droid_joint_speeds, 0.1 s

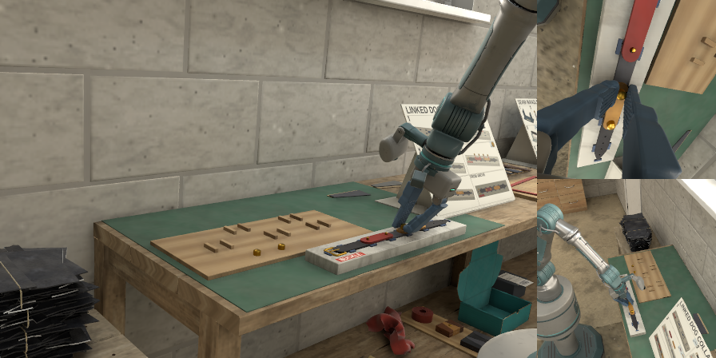R joints 34 20 122 30 23 31, 486 -246 865, 35 0 -94, 94 -1 35, 13. Torso joints 78. Camera -98 691 1185, 71 -67 -23, -67 -74 8

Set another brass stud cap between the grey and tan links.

[0.00, 0.03, -0.01, 0.01, 0.00, -0.01, 0.81, 0.000]
